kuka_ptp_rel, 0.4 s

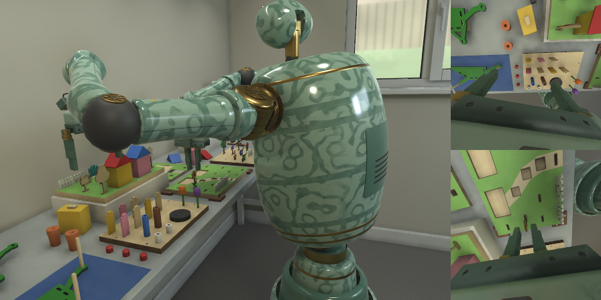R joints 111 -1 -103 90 126 -92 12, 436 77 82, 1 0 -100, -97 -26 -1, 22. L joints 131 84 -100 113 149 -134 79, 404 440 207, 0 0 -100, 0 -100 0, 110. Torso joints 244. Base. Camera -338 862 420, 61 -75 -25, -79 -62 -5

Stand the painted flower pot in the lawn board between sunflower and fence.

R: PTP_REL {A1 2.38, A2 9.35, A3 0.73, A4 6.86, A5 1.65, A6 -1.71, A7 -1.95}
